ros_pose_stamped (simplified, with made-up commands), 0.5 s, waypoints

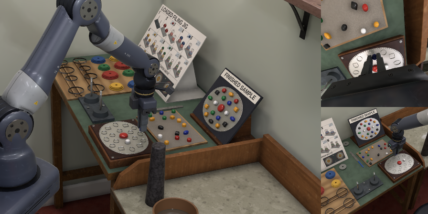R 484 -213 75, 0 0 -100, -69 -72 0, 14. Camera -943 -818 972, 83 32 -47, 39 -92 7
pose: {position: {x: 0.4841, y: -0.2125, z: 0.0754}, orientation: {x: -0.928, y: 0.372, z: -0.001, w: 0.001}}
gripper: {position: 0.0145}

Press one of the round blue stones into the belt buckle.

pose: {position: {x: 0.4608, y: -0.1985, z: 0.0694}, orientation: {x: -0.928, y: 0.374, z: 0.003, w: 0.003}}
gripper: {position: 0.0003}
